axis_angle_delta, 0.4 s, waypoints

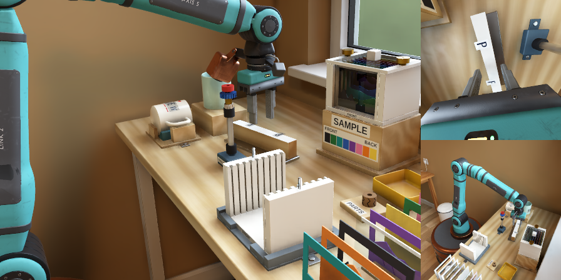R 655 -208 849, 0 0 -100, -99 16 0, 44. Base. Camera -186 -886 1214, 65 67 -36, 70 -71 -7

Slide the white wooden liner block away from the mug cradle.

position: 0.0 0.0 -4.9; rotation: -0.72 -0.56 0.41 0.3
